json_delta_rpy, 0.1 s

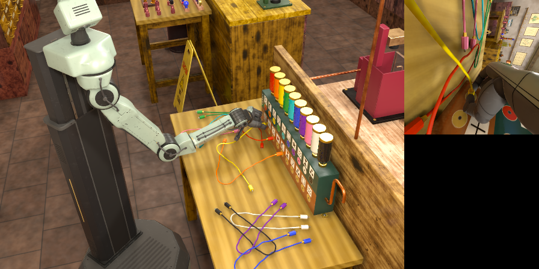R 359 686 44, 51 66 -56, -83 54 -12, 2, tips 25 41 128, 24 70 130, 8 54 75, -14 52 67. Base. Camera 1251 -811 1331, -52 60 -61, 78 62 -6

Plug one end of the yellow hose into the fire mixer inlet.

{"arm": {"position": {"x": -0.3, "y": -0.6, "z": 0.2}, "grip": 0.00, "thumb": {"thumb_x": -0.2, "thumb_y": -10.8, "thumb_z": 5.2}, "index": {"index_x": -2.1, "index_y": 10.0, "index_z": 5.4}}}
